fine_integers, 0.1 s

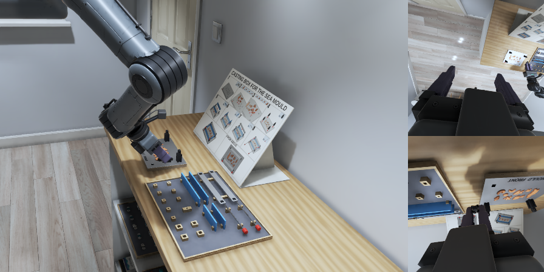R 342 -156 65, 63 6 -77, -12 99 -2, 16. L 440 374 554, 0 0 -100, 0 -100 0, 94. Base. Camera -5 -1152 665, 39 81 -44, 91 -40 8
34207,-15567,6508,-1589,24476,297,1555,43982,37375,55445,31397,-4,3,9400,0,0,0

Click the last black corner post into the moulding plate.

33647,-14937,6422,-5036,25358,1370,28,44020,37387,55445,31414,-1,6,9400,4,3,1
